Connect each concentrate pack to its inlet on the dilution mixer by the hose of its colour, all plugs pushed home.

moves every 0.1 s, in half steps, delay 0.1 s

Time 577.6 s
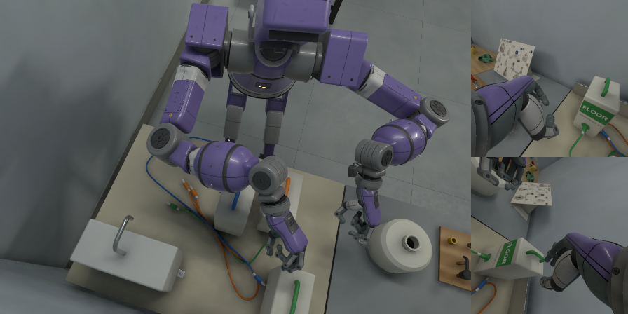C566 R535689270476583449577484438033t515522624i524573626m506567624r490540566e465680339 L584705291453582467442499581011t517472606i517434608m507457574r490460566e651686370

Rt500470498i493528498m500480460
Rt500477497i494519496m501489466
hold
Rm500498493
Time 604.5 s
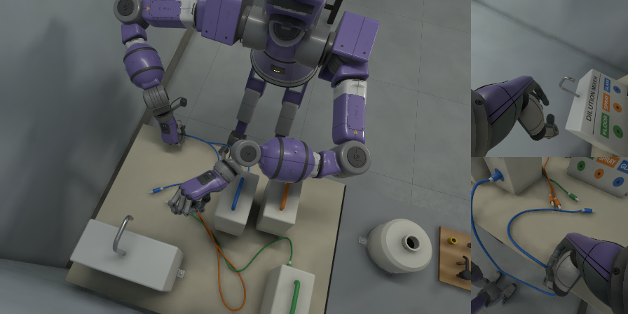C566 R463759388534587537491542410000t518536607i519552609m507544567r490542559e424682459 L477694296471569434580555522011t517472606i517434608m507457574r490460566e585686334

hold
hold
hold
hold
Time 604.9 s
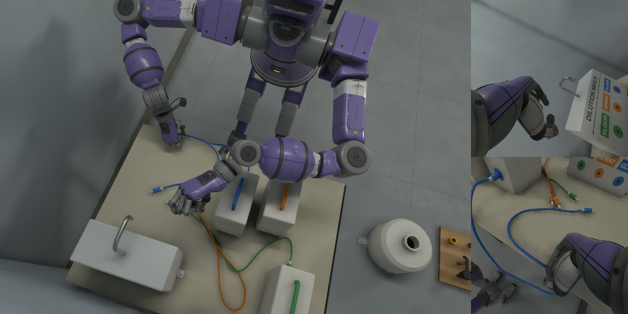C566 R462759388534587537491542410000t518536607i519552609m507544567r490542559e424682459 L477694296471569434580555522011t517472606i517434608m507457574r490460566e585686334

hold
R492500488t500503498i500499498m500500501r500499501
R483502476t499495500i498509500m500499504r500499503
R470502460t499486499i497520500m500500503r500499505
R464502451t499484499i497522500r500499506
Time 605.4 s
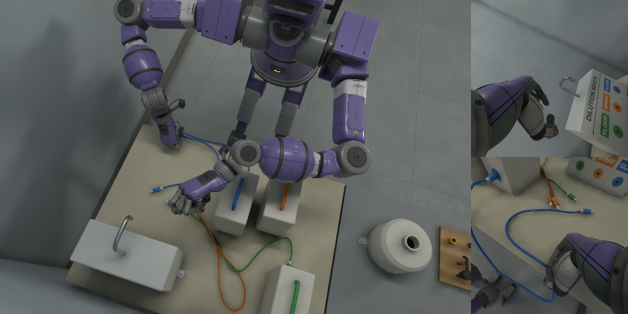C566 R460759385534587537491542410000t517535607i519556608m507544569r490541561e424685457 L477694296471569434580555522011t517472606i517434608m507457574r490460566e585686334

R467502456t499484499m500500502
R477502468t499489499m500500505
R486500482t499492499e499504485 L505500503503498503500
Re499498494 L511498505507496504500
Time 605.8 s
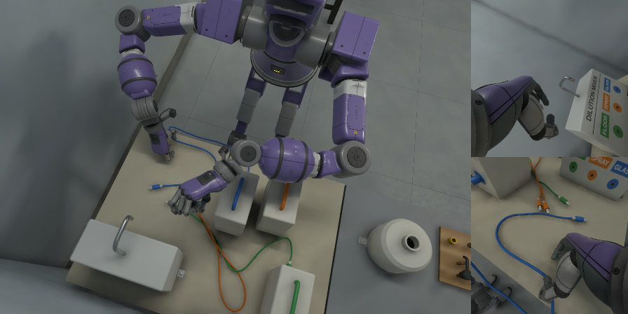C566 R454760377534587537491542410028t516516607i516575608m507544573r490540566e425689452 L477694296471569434580555522011t517472606i517434608m507457574r490460566e585686334

Rt500501499 L521498507511492507500
Rt500503499 L527496508516488512500
L534496512521486515500e524510501
L540492511523482518500e528510502
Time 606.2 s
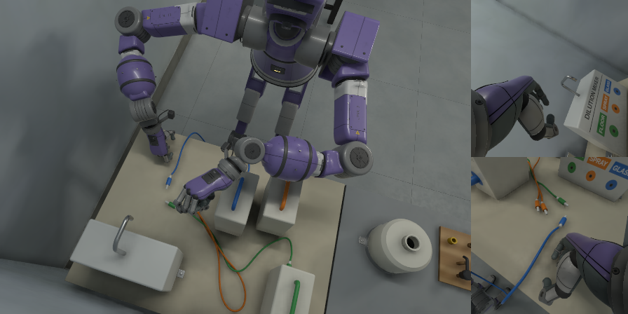C566 R454760377534587537491542410027t516517606i516575608m507544575r490540566e425688452 L481694298470573439575558533011t517472606i517434608m507457574r490460566e589688334

R500494500 L544494514525482518500e530512503
R500486500 L546494515526482520500
R500474500 L546494515526482520500
R502464498 L544494514527480518500
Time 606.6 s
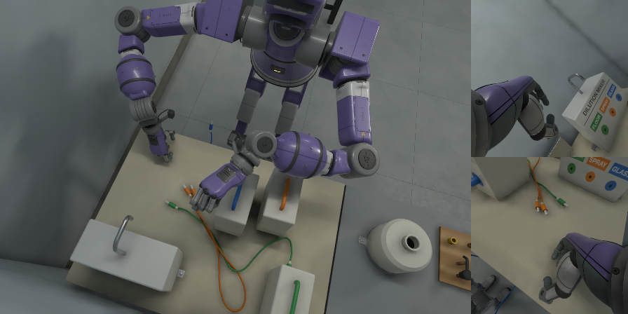C566 R454758377534587537491542410027t516518606i516575608m507544575r490540566e424687452 L490692301466579449561560552011t517472606i517434608m507457574r490460566e595691335

R508456492499502504500 L544494514527480518500
R517452481497504505500 L546494515527482518500
R530454468494506509500 L546494515527482518500
R541460456491508514500 L546494513527480518500
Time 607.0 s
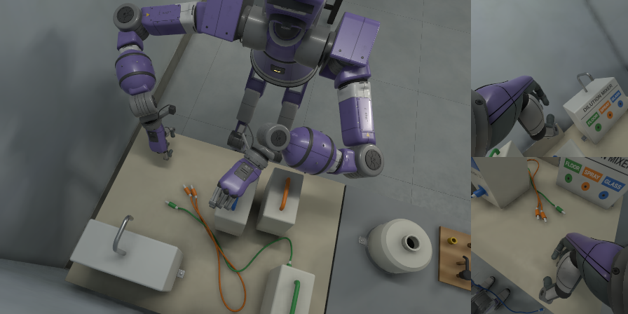C566 R456749374532588535488540409027t516518606i516575608m507544575r490540566e424686451 L500691305461583460545555571011t517472606i517434608m507457574r490460566e600694336

R552466442488512518500 L546494515527482518500
R563468432487516522500e510538422 L546494513527482518500e529506507
R568472429486516524500 L544496514525482518500e527504506
R568472427484516523500 L544496514525482518500
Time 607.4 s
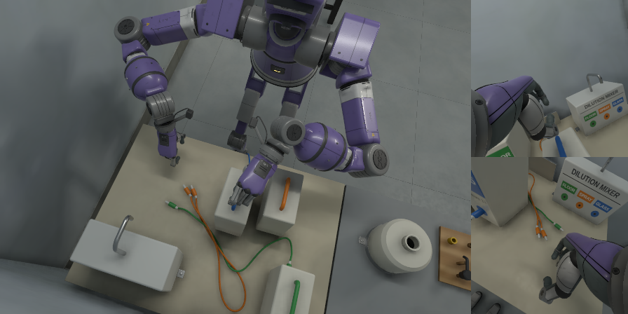C566 R467742361522594524474530408027t516518606i516575608m507544575r490540566e426694436 L509690308454584470527545585011t517472606i517434608m507457574r490460566e606696338

R568474425484516523500 L540496513523484518500
R566474427484514523500 L533496510519486515500
R560478436487512520500 L523498507514490509500
R549482450488512516500 L515498506509494504500
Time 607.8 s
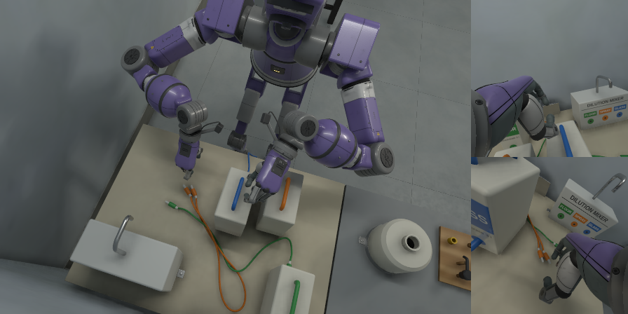C566 R480736346508599512461514409027t516518606i516575608m507544575r490540566e435701413 L516689311447582477512534593011t517472606i517434608m507457574r490460566e610697340

R535486465491508512500 L507498504
R524490477494504509500
R511496488 L500500500500500500500
hold
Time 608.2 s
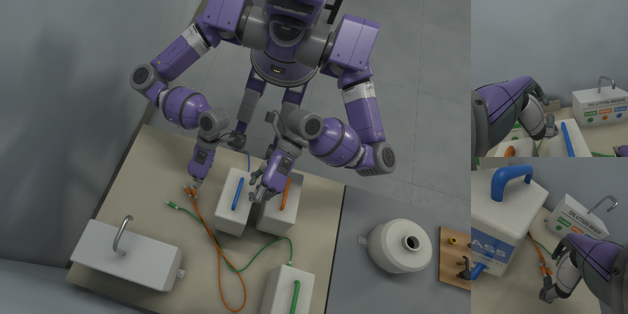C566 R487734338501600506455506411027t516518606i516575608m507544575r490540566e441702404 L518689312447582479510531594011t517472606i517434608m507457574r490460566e611697340

hold
hold
hold
hold
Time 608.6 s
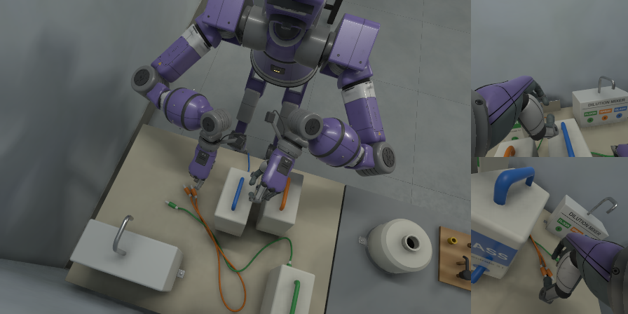C566 R487734338500600506455506411027t516518606i516575608m507544575r490540566e441702404 L518689312447582479510531594011t517472606i517434608m507457574r490460566e611697340

hold
hold
hold
hold
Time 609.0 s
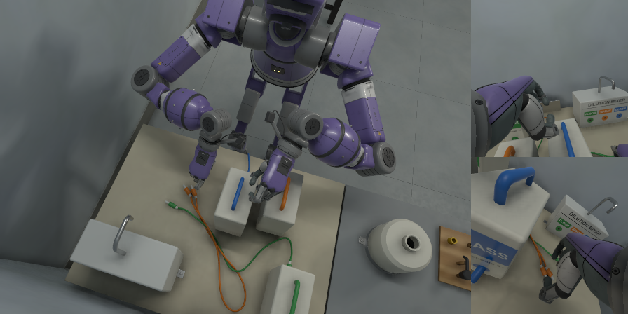C566 R487734338501600506455506411027t516518606i516575608m507544575r490540566e441702404 L518689312447582479510531594011t517472606i517434608m507457574r490460566e611697340

hold
hold
hold
hold
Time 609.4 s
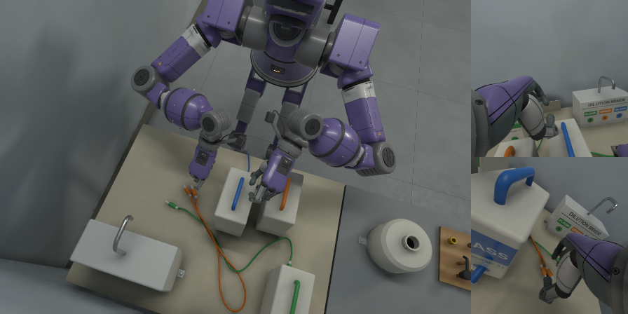C566 R487734338501600506455506411027t516518606i516575608m507544575r490540566e441702404 L518689312447582479510531594011t517472606i517434608m507457574r490460566e611697340

hold
hold
hold
hold
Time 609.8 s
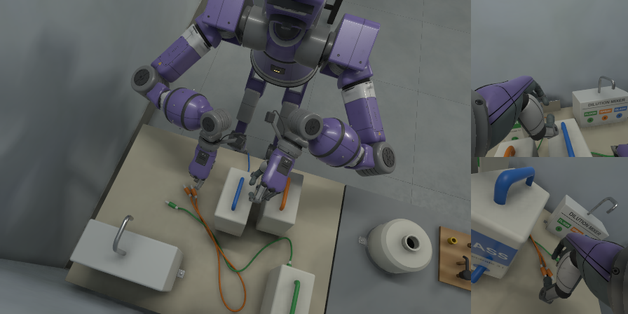C566 R487734338501600506455506411027t516518606i516575608m507544575r490540566e441702404 L518689312447582479510531594011t517472606i517434608m507457574r490460566e611697340

hold
hold
hold
hold
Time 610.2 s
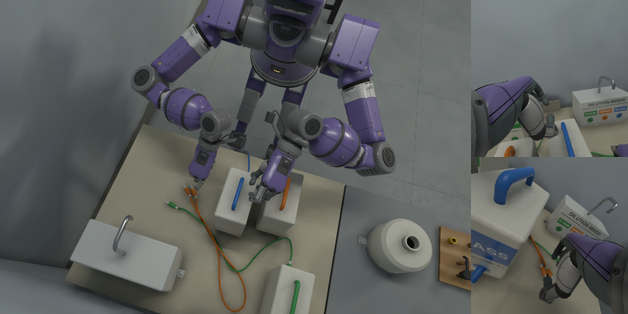C566 R487734338501600506455506411027t516518606i516575608m507544575r490540566e441702404 L518689312447582479510531594011t517472606i517434608m507457574r490460566e611697340

R488500497498504498500t500502500i500497499 L499502504500504498500t500503500i500498500
R474502496497508493500t501507500i501495500 L500502510501508496500t499509501i499492500
R454502494496514489500t502510500i501495500 L500504518504516491500t499509501i499491499
R438504492495518485500t501503500i501495500e471490545 L500506527505522487500t499507500
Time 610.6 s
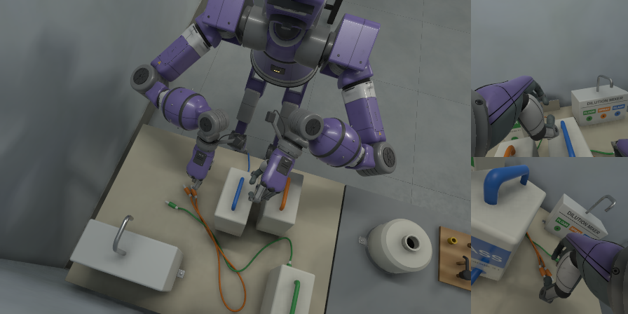C566 R483734338504600505452507412021t516522606i517572608m507544575r490540566e438702408 L518689313448583481515531594019t517477607i517429608m507457574r490460566e611697340

R418504489492524480500i500495500e467486556 L501508533506528483500
R406506489491528475500t500498500e467488562 L501510539506532481500i500499500
R400506487491530475500t500502500i500498500e470488561 L501510541508534481500
R402506488491530475500t500504500e477490554 L499510541508536481500
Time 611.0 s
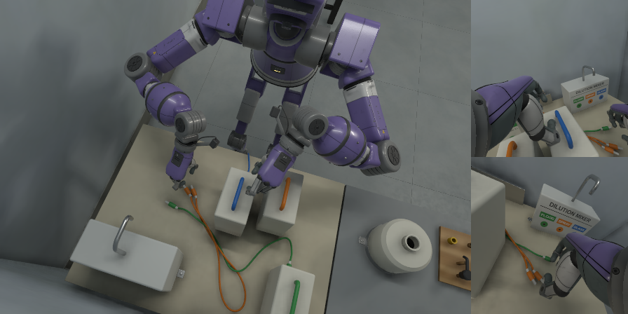C566 R467735335519598498439511422016t517524606i517566608m507544575r490540566e432700420 L518692321456590495537523590026t516482607i516425607m507457574r490460566e613694339

R400506487491530475500t500501499i500498499 L499510541509536479500
R400506487489530475500t500505498i501493497m500500497r500500498 L500512543509536479500
R402506488489528475500t500501500i500499500m499500500r501500500 L498512543509534479500
R402506488491530475500t501505499i501496499m500500498r500500499 L498512543509534479500
